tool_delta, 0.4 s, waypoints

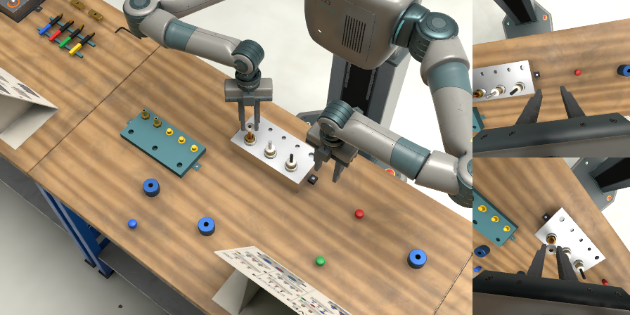R -28 1558 1011, 0 98 -17, 100 0 -1, 27. L 182 1539 843, 0 100 -1, 78 0 -62, 48. Base. Camera 1701, -4 86 50, 100 4 0

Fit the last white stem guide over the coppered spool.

R506500535500500500490 L499500500 B500500500
